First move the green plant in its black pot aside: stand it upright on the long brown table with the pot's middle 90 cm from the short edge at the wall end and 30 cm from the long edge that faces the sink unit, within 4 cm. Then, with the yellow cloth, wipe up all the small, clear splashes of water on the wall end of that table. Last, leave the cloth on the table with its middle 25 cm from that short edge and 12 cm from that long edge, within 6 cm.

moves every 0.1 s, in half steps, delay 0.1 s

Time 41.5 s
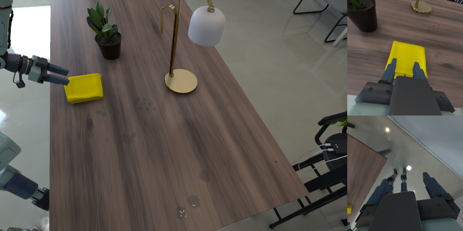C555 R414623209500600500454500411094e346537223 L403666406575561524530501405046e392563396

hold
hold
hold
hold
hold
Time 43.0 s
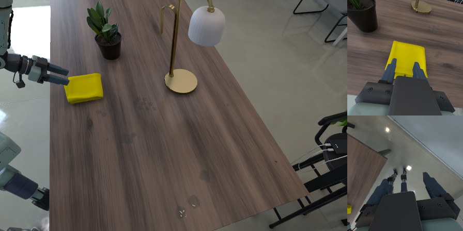C555 R414623209500600500454500411094e346537223 L403666406575561524530501405046e392563396

hold
hold
hold
hold
hold
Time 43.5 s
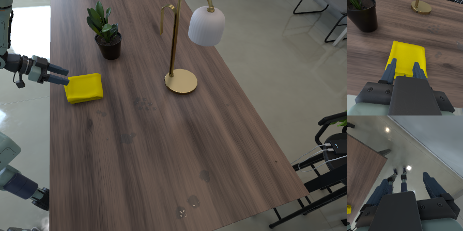C555 R414623209500600500454500411094e346537223 L403666406575561524530501405046e392563396

hold
hold
hold
hold
hold
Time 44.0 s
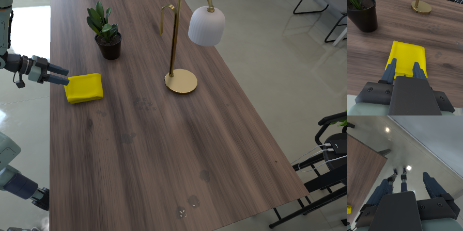C555 R414623209500600500454500411094e346537223 L403666406575561524530501405046e392563396

hold
hold
hold
hold
hold
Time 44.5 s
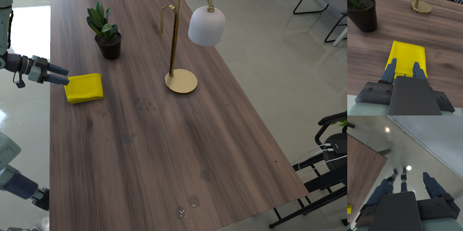C555 R414623209500600500454500411094e346537223 L403666406575561524530501405046e392563396

hold
hold
hold
hold
hold
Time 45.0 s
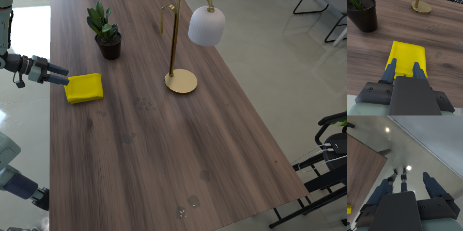C555 R414623209500600500454500411094e346537223 L403666406575561524530501405046e392563396

hold
hold
hold
hold
hold
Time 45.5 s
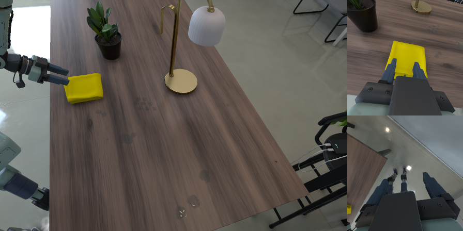C555 R414623209500600500454500411094e346537223 L403666406575561524530501405046e392563396

hold
hold
hold
hold
hold
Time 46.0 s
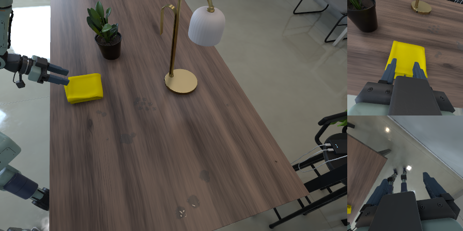C555 R414623209500600500454500411094e346537223 L403666406575561524530501405046e392563396

hold
hold
hold
hold
hold
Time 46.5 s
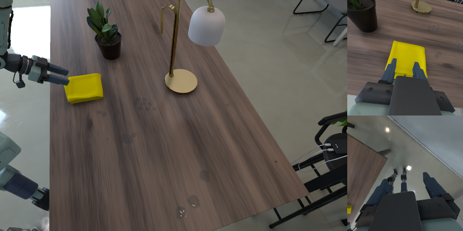C555 R414623209500600500454500411094e346537223 L403666406575561524530501405046e392563396

hold
hold
hold
hold
hold
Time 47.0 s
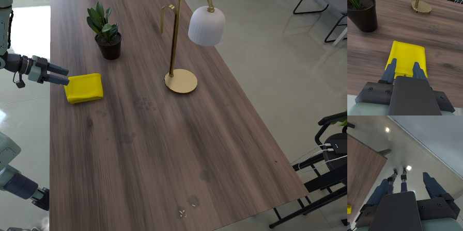C555 R414623209500600500454500411094e346537223 L403666406575561524530501405046e392563396

hold
hold
hold
hold
hold
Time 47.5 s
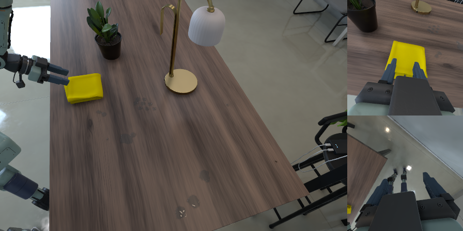C555 R414623209500600500454500411094e346537223 L403666406575561524530501405046e392563396

hold
hold
hold
hold
hold
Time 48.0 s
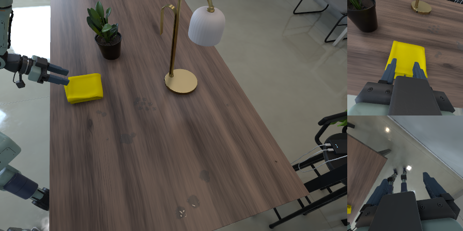C555 R414623209500600500454500411094e346537223 L403666406575561524530501405046e392563396

hold
hold
hold
hold
hold
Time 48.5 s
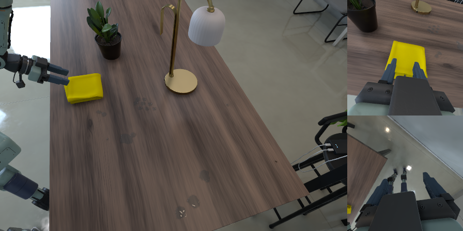C555 R414623209500600500454500411094e346537223 L403666406575561524530501405046e392563396

hold
hold
hold
hold
hold
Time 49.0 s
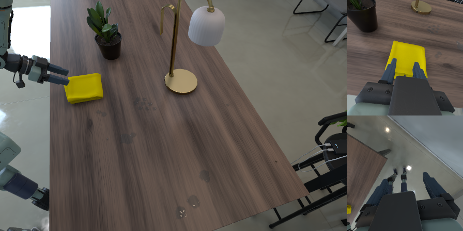C555 R414623209500600500454500411094e346537223 L403666406575561524530501405046e392563396

hold
hold
hold
hold
L501502498
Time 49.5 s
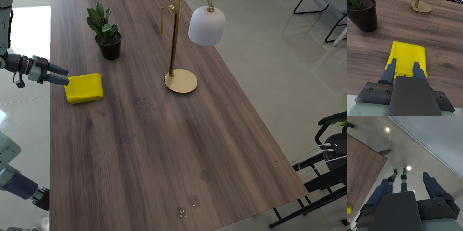C555 R414623209500600500454500411094e346537223 L403666406575561524530501405046e392563396

L507520490498502499500
L514538484497502501500
L514548484
L509546491e507548525
L502542496
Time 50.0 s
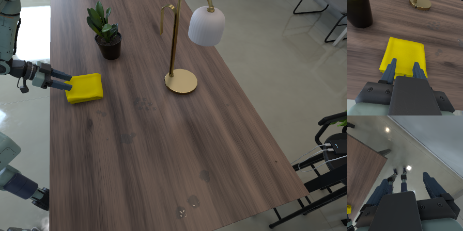C555 R415623209500600500454500411094e346536223 L405673403575562523529499404046e394571400

L500536500
L500524500
hold
hold
L500502500
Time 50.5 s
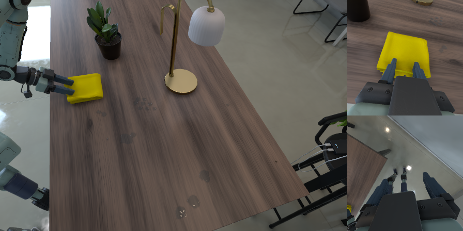C555 R414623209500600500454500411094e346536223 L405678403575562523529500404046e394576403

L500502500500500500490
L500502500500500500490
L500502500500500500490
L500502500500500500490
L500502500499500502490
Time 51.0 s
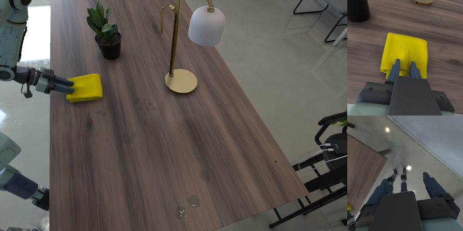C555 R414623209500600500454500411094e346536223 L405678403576561523529500404027e394576403

L500502500499500502490
L500502500499500502490
L500502500500500500491
L500502500500500500493
L500502500500500500493
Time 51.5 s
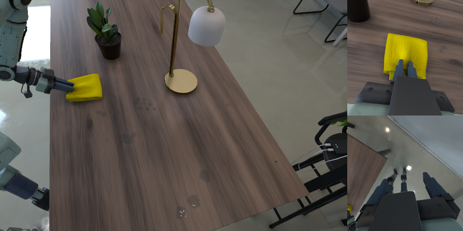C555 R414623209500600500454500411094e346536223 L405678403576561523529500404012e394576403

L500502500499500502494
L498502499499500502494
L500502500499500502494
hold
hold
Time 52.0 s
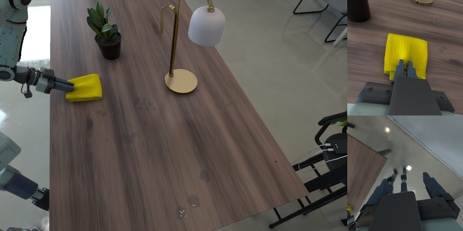C555 R414623209500600500454500411094e346536223 L405678403575562523530500405011e394576403

hold
hold
hold
hold
hold
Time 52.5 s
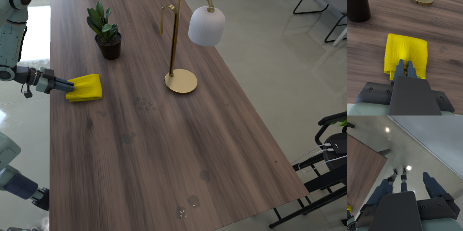C555 R414623209500600500454500411094e346536223 L405678403575562523530500405011e394576403

hold
hold
hold
hold
hold
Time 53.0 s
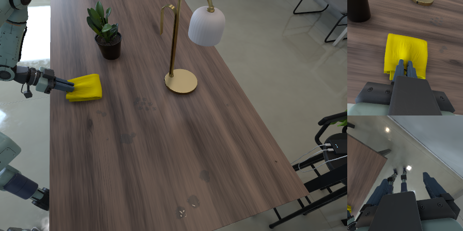C555 R414623209500600500454500411094e346536223 L405678403575562523530500405011e394576403

hold
hold
L520502478498512499500
L541502457498522499500
L562502438500530500500
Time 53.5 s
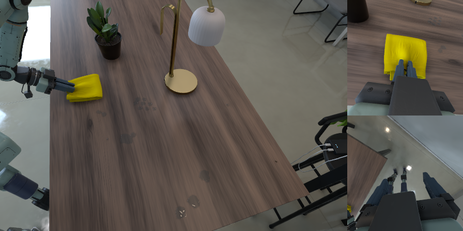C555 R414623209500600500454500411094e346536223 L408678400577561519524499403011e396576402

L567502433499532502500
L570502430499534502500
L568502430499534502500
L567502427500534500500
L566502424500534500500
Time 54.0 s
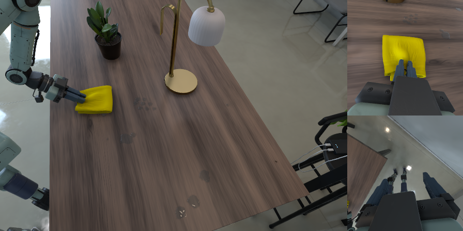C555 R414623209500600500454500411094e346536223 L424678385579561500500500400011e405573395

L565502422500532500500
L565500422500526500500
L562500420499522502500
L560500417499520502500
L559500415500522500500
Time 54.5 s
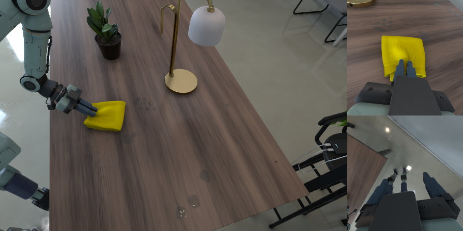C555 R414623209500600500454500411094e346536223 L438678367577562485481500402011e413570387

L559500415500520500500
L559502417500520500500
L561502422500518500500
L566500431500514500500
L573500449
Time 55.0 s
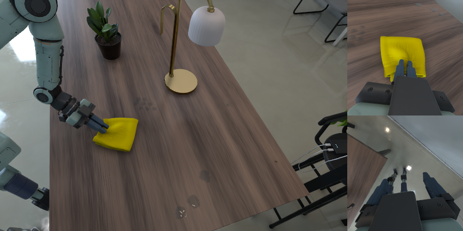C555 R414623209500600500454500411094e346536223 L452678349575561474467500405010e421569377

L574500485
L567502525
L534502561
L495502572
L451502551
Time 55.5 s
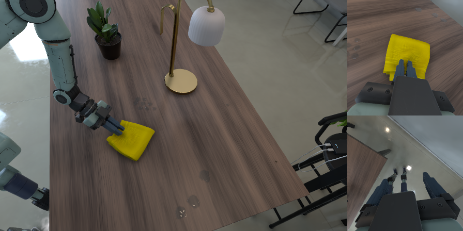C555 R414623209500600500454500411094e346536223 L464678352574561473466500406010e422567375

L428502514
L438502468
L467502437
L513500431
L549500449
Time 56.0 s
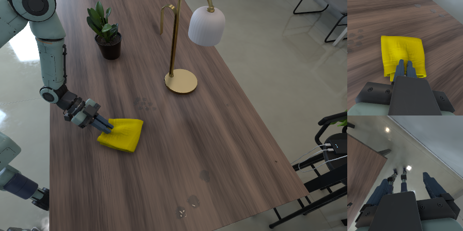C555 R414623209500600500454500411094e346536223 L454678349575561474467500406010e421569376

L564502493
L557502534
L520502564
L481502568
L443502540
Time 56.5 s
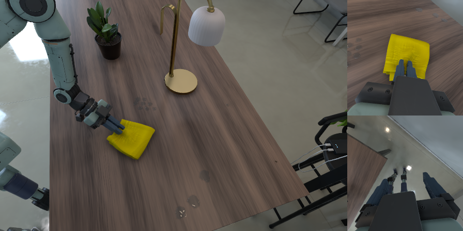C555 R414623209500600500454500411094e346536223 L463678355574561473466500406010e420567377

L428502501
L445502456
L478502431
L525500434
L556500461
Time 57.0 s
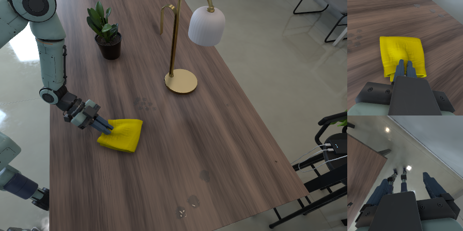C555 R414623209500600500454500411094e346536223 L454678349575561474467500406010e420569378

L565502511499498502500
L551502558500492500500
L526502595500486500500
L505502614500482500500
L492502623500478500500
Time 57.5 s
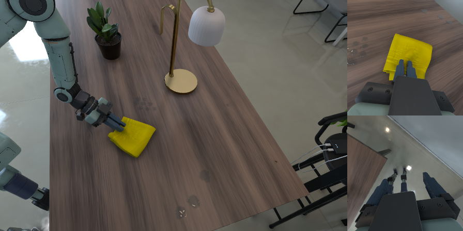C555 R414623209500600500454500411094e346536223 L465678357576561478472499404010e421567376

L488502626500476500500
L488502626500474500500
L493504624502476501500
L514504607502480501500
L536504582
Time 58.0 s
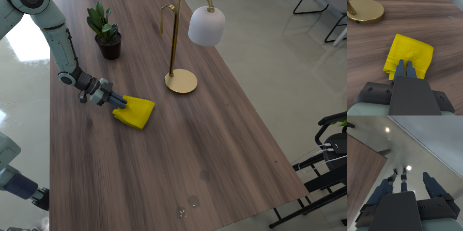C555 R414623209500600500454500411094e346536223 L464678385579561491489500401010e414567383

L557502534499492502500
L561502485499496502500
L535502445
L495502432
L451502457
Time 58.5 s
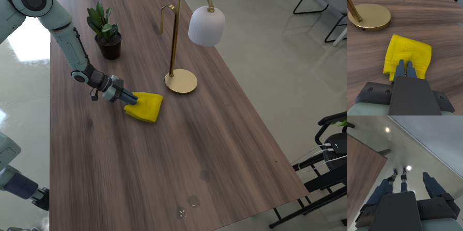C555 R415623209500600500454500411094e346536223 L473678385579561494493500400010e417568381

L433502494
L447504540
L480504565
L527504558e490510517
L560504528
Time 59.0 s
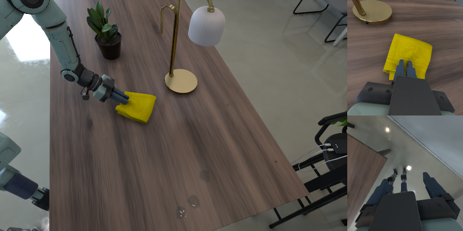C555 R414623209500600500454500411094e346536223 L466678392579561494493499400010e414568385

L568502480
L561502437
L545502402500500500500
L536502383500502500500
L530502373
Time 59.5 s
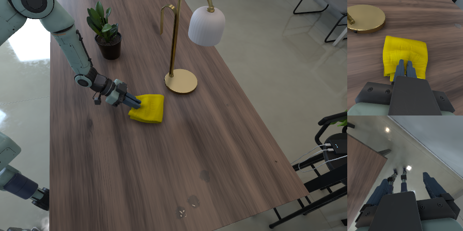C555 R414623209500600500454500411094e346536223 L479678378579561494492500400010e420568378

L529502371500502500500
L529502371
L531502371500502500500
L530502373499502502500
L530500373499502502500
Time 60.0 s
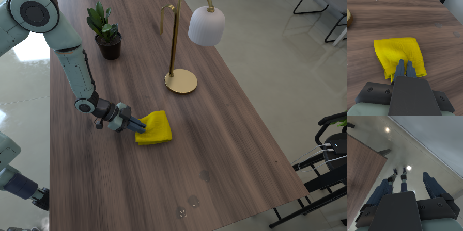C555 R414623209500600500454500411094e346536223 L487678348579561492490500400010e428569364

L530500373500502500500
L530502373500502500500
L529502375500502500500
L531500376500502500500
L529500375500502500500
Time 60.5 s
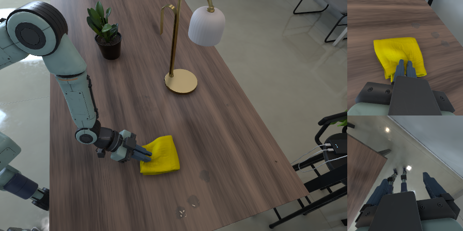C555 R414623209500600500454500411094e346536223 L493678322578561491488500401010e434570350

L531500376500502500500
L530500382500502500500
L531500389
L532500398
L530500406
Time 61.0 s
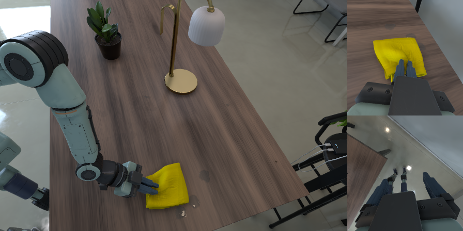C555 R414623209500600500454500411094e346536223 L501678292578561489487500401010e438575328

L529500419
L523500434
L516500459
L506500481500502500500
hold
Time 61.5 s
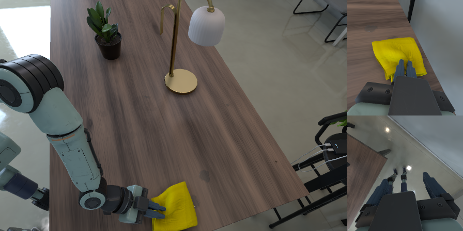C555 R414623209500600500454500411094e346536223 L505677279578561489487500401010e437578318

hold
L520502520
L540502537e509508530
L558502556e509512539
L560500557e509512539
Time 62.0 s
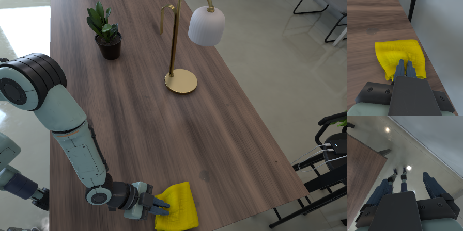C555 R414623209500600500454500411094e346536223 L511678284578561489486499401010e439579322

L558500561e508514536
L556500562500498500500
L552502565
L548502569500496500500
L545502572
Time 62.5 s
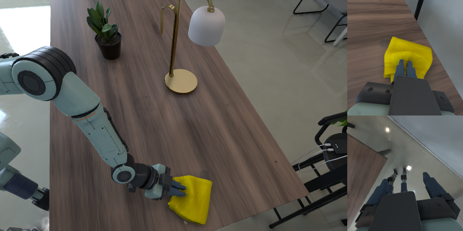C555 R414623209500600500454500411094e346537223 L524678299578561489487499401010e440582331

L542502573500496500500
L542502573
L537502564500496500500
L518502530
L493500486500500500500
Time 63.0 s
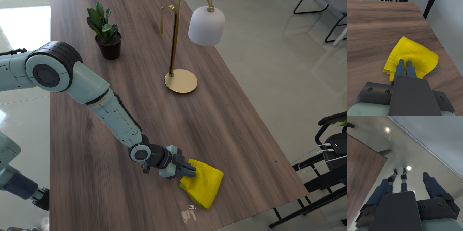C555 R414623209500600500454500411094e346537223 L532678313578561491489499401010e441585338

L472500450
L460500432500502500500
L456502426500502500500
L457502429e496488463
L455502430501502503500e496490465
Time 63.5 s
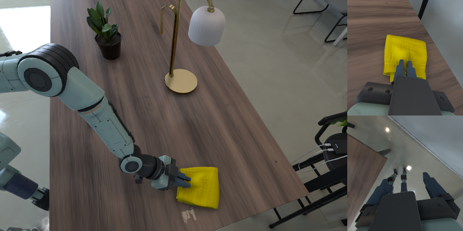C555 R414623209500600500454500411094e346537223 L525677301579561490488499401010e440583333

L452500431e494488464
L446502435500502500500e492488464
L442500439e492488464
L440502443e491488466
L448500449e491490470
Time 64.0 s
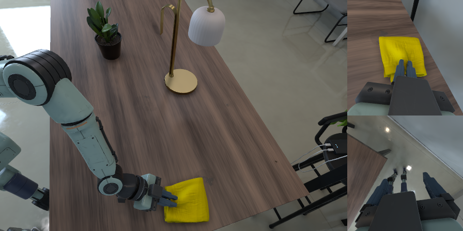C555 R414623209500600500454500411094e346536223 L512677285578561489486499401010e439579323

L483502484
L524502524
L555502553
L563500561
L558500563500498500500
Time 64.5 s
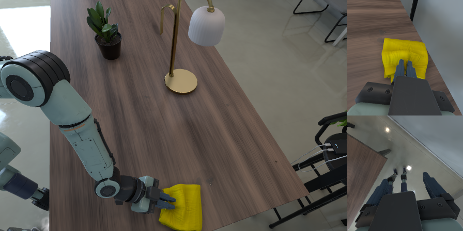C555 R414623209500600500454500411094e346537223 L516678289578561489486499401010e439580325

L552502565
L549502567500496500500
R500500500 L547502571500494500500
L544502574500492500500
L544502574500492500500
